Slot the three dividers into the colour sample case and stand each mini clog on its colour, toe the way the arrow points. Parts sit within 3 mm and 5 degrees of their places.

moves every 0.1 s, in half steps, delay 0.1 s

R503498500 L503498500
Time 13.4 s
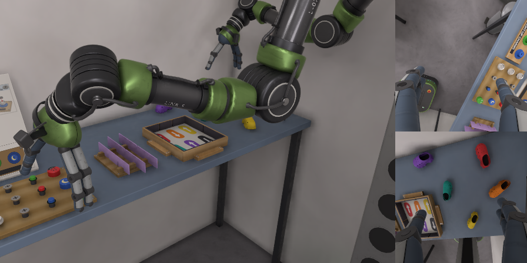C525 R527598607487599502580509559126t500425646i512574647m488574647e608552553 L439599393484599495413488548126t500575645i512426647m488426647e538563428

B501500505
B505499519
B511499537
B515498552
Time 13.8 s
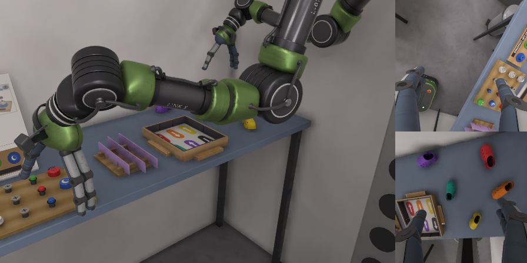C525 R519598603487599502577509563126t500425646i512574647m488574647e602552555 L442598385484599494411488543126t500575645i512426647m488426647e538563426

R498502501 B518498561
B518498564
B517498561
B514499551
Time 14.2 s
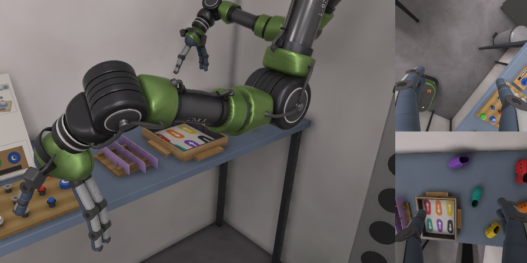C525 R489599590487599499564509576126t500425646i512574647m488574647e581552556 L454599361486599491404488526126t500575645i512426647m488426647e542563418

B511499537
B505499519
hold
hold
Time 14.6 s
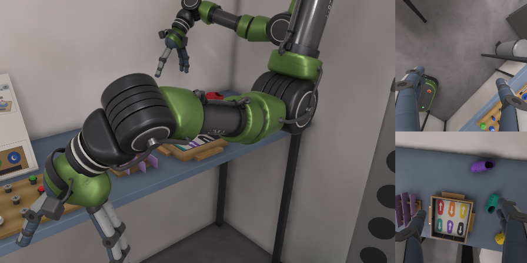C525 R479598582487599498559509580126t500425646i512574647m488574647e573552556 L460599352486599490403488519126t500575645i512426647m488426647e544563415

hold
hold
hold
hold
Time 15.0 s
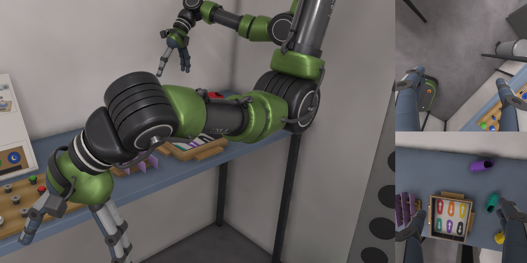C525 R480598583487599498559509580126t500425646i512574647m488574647e573552556 L460599352486599490403488520126t500575645i512426647m488426647e544563415

hold
hold
hold
R503504501 L503504501
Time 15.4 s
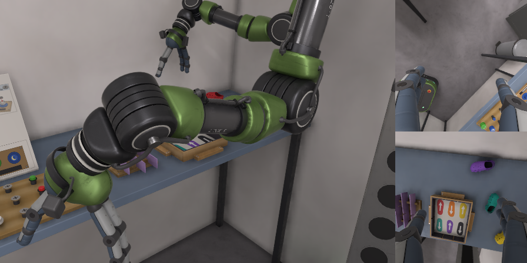C525 R480598583487599498559509580126t500425646i512574647m488574647e573552556 L460599352486599490403488520126t500575645i512426647m488426647e544563415

R503518501e498516501 L503518501e498518501
R503536501e498534501 L503536501e500536500
R502554499e498550501 L503554501e500550500
R503558501e498552501 L503558501e500554500
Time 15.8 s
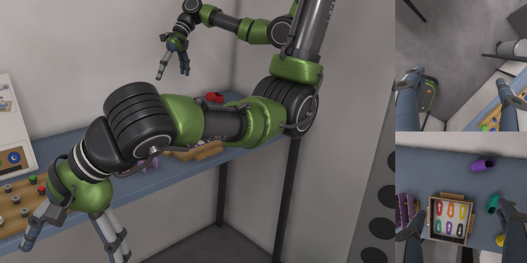C525 R480604583487599498559509580126t500425646i512574647m488574647e573557556 L460604352486599490403488520126t500575645i512426647m488426647e544568415

R503560501e498552501 L503558501e500554500
R503554501e498552501 L503552501e500552500
R503550501e498552501 L503550501e500552500
R503544501e498552501 L502544499e497552499
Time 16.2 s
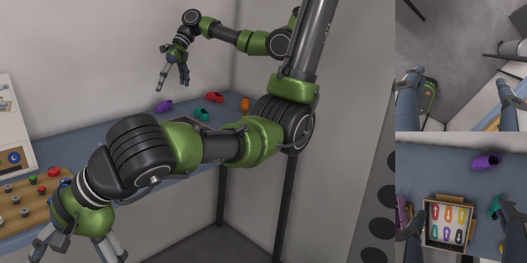C525 R480614583487599498559509580126t500425646i512574647m488574647e573566556 L460614352486599490403488520126t500575645i512426647m488426647e544577416

R503534501e496548501 L502534499e497550497
hold
hold
hold
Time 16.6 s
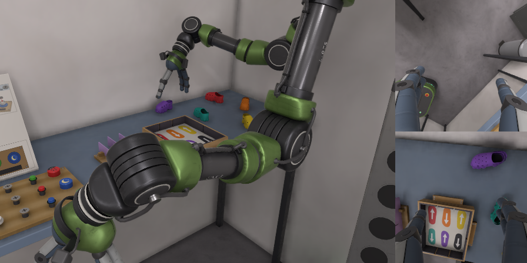C525 R479618583487599498559509580126t500425646i512574647m488574647e573572556 L460619352486599490403488520126t500575645i512426647m488426647e544583415

hold
R513500506504498505500 L503500508500502500500t500498500i500502500m500502500
R525500517511494513500 L502500516500506500500t500490500i500510500m500510500
R555500542530486530500 L501502538500516500500t500488500i500512500m500512500
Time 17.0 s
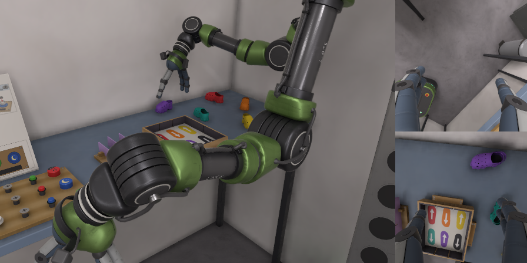C525 R481618584484599500558509581126t500425646i512574647m488574647e575574555 L460619353486599490403488521125t500571646i512430647m488430647e544583416

R585500565547478547500 L499502562502526499500t500489500i500511500m500511500
R608500582561474557500 L497504592502538499500t500489500i500511500m500511500
R611498585565476557500 L494506615503548501500t500489500i500511500m500511500
R587498566552482543500 L493510630503554501500t500489500i500511500m500511500
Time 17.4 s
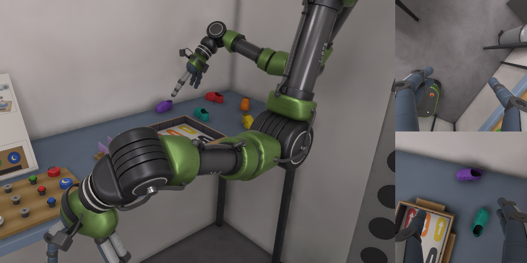C525 R496618597455586525545498589126t500425646i512574647m488574647e597583547 L459620367485599494409488539094t500556646i512445647m488445647e546584420

R556500544535488528500 L491510635503556501500t500489500i500511500m500511500
R525500523 L489510636501556504500t500489500i500511500m500511500
R510500509508498506500 L487510636501558504500t500489500i500511500m500511500
L491510635502558506500t500489500i500512500m500512500
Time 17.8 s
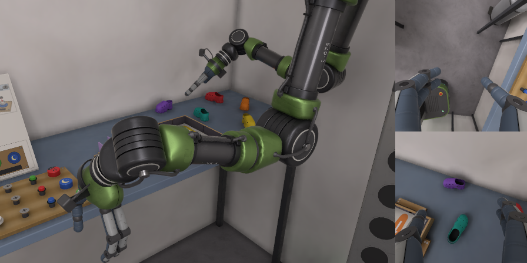C525 R502618603443575535541489591126t500425646i512574647m488574647e605586542 L457622390482598500427487567068t500543646i512458647m488458647e550586426

L493510636502558506500t500489500i500512500m500512500
L493510636502556506500t500488500i500512500m500512500
R502500499 L492510637502556506500t500488500i500512500m500512500
L492510637501556508500t500491498i500507499m500507499
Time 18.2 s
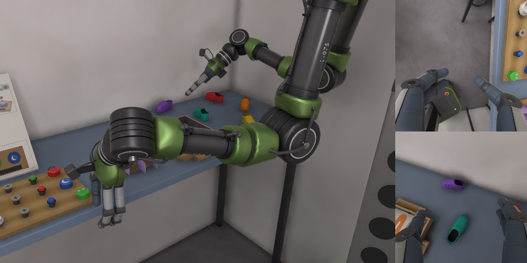C525 R502617603443574535541488590126t500425646i512574647m488574647e605586542 L455623414480598506454485587039t500529646i512472647m488472647e552586430

L491510635501556510500t500497500i500503500m500503500
L491510635501556510500t500492497i500506498m500506498
L491510635501556510500t500483494i500513496m500513496
L493510634500556511500t500496499i500503499m500503499
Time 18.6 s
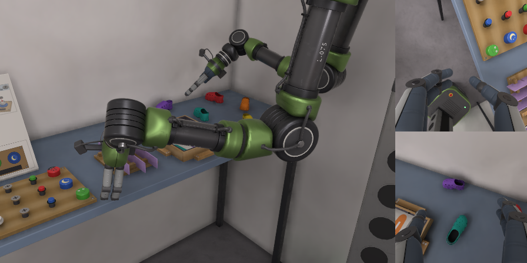C525 R502618603443574535541488590126t500425646i512574647m488574647e605586542 L453626437478597513486484598020t500518643i512481645m488481645e551586432

L493508634498556513500t500507503i500496502m500496502
L493510636498556513500t500510504
L491508635499556515500
L491510635499556515500
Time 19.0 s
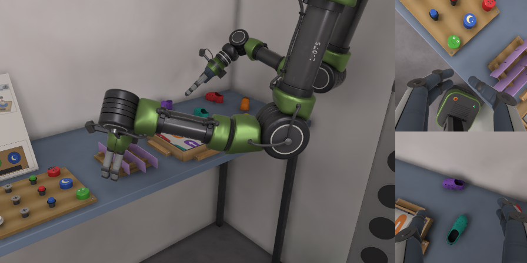C525 R502618603443574535541488590126t500425646i512574647m488574647e605586542 L451627461476595519520486597029t500523645i512478647m488478647e547586435

L491510635500554517500
L491510635498554518500
L491508635498554518500
L492508632498552518500
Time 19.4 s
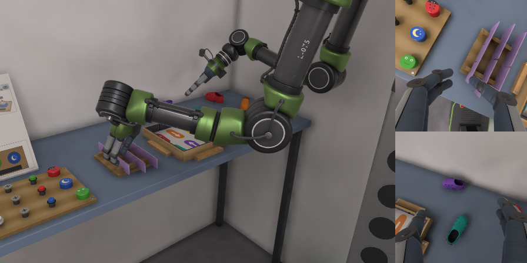C525 R502618603443574535541488590126t500425646i512574647m488574647e605586542 L449629484474593525551491586029t500524646i512477647m488477647e540584439

L494508625498550518500
L495506606497542516500
L496504584498534513500
L498502554499522509500
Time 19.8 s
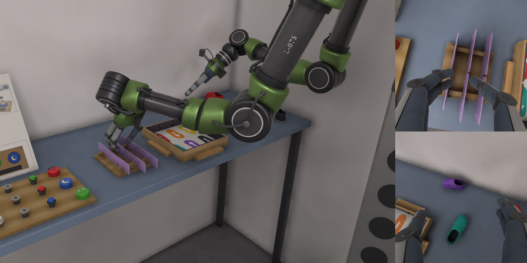C525 R502618603443574535541489590126t500425646i512574647m488574647e605586542 L448631504473591530572498569029t500524646i512477647m488477647e532581446

L498500530
hold
L499498503501502502500
hold
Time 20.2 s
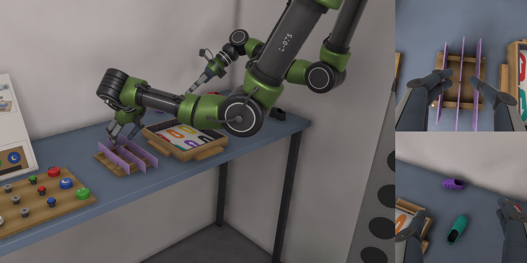C525 R502618603443574535541489590126t500425646i512574647m488574647e605586542 L448631508472591532576500566029t500524646i512477647m488477647e531580447

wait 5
L504498499
R504496499
L504498499
hold
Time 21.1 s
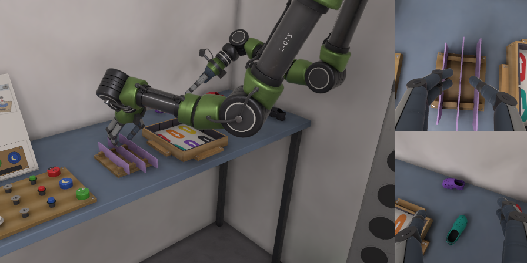C525 R502617603443574535541489590126t500425646i512574647m488574647e605586542 L448631508472591532576500565029t500524646i512477647m488477647e531581447

hold
L503524497t500496500i500505500m500505500
L503548497t500495500i500506500m500506500
L505558496500498500500t500495500i500506500m500506500
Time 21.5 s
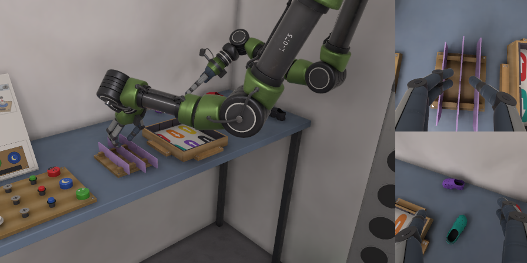C525 R503617603443574535541489590126t500425646i512574647m488574647e605586542 L448634507472591532576500565023t500521646i512480647m488480647e531581447

L504544499i500502500m500502500
L504526499t500492497i500507498m500507498
L502510499500500500500t500497500i500503500m500503500
Lt500492497i500507498m500507498
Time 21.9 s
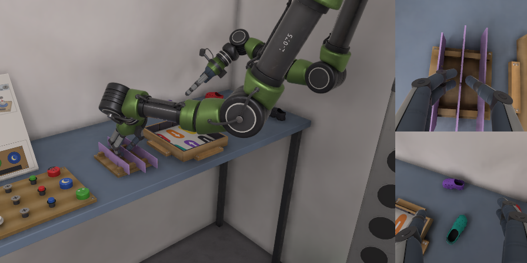C525 R502617603443574535541489590126t500425646i512574647m488574647e605586542 L448641507472591532575500566011t500514644i512486646m488486646e531581447

Lt500502501i500499500m500499500
Lt500502501
Li500497501m500497501
Lt500497501i500503501m500503501
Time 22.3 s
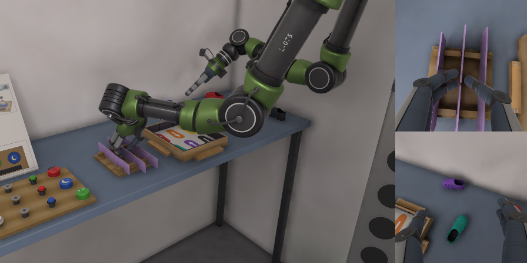C525 R503617603443574535541489590126t500425646i512574647m488574647e605586542 L448641507472591532575500566012t500515645i512486646m488486646e531581447

L502500499
Lt500495500i500505500m500505500
Lt500495500i500506500m500506500
Lt500495500i500505500m500505500
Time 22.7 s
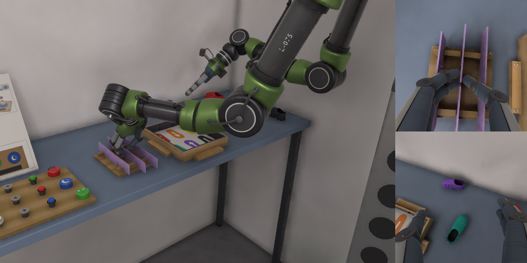C525 R503617603443574535541489590126t500425646i512574647m488574647e605586542 L448641507472591532575500566002t500510646i512491647m488491647e531581447

Lt500495500i500505500m500505500
L502496499t500495497i500504498m500504498
L502494499t500489494i500509495m500509495
L502484499t500485491i500512493m500512493
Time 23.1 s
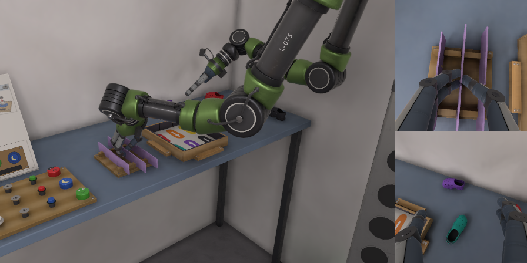C525 R503617603443574535541489590126t500425646i512574647m488574647e605586542 L448640507472591532575500566000t500508645i512493647m488492647e531581447

L502470499
L504456501i500512495m500512495
L508444504t500486493m500512495
L521446516
